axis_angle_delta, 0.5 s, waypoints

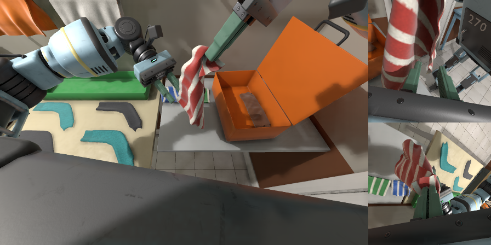R 427 -7 1177, -6 50 -86, -75 55 37, 2. L 435 76 1043, -53 -71 -45, -80 60 -1, 31. Base. Head 9 57. Camera 181 11 1302, 53 9 -84, 16 -99 0

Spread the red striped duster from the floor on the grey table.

right position: 0.0 0.0 0.0; gripper: 0.0
left position: -1.1 -1.5 -0.8; rotation: 0.01 -0.07 1.00 0.9
base: -0.1 0.0 0.0
head: 0.0 -0.1
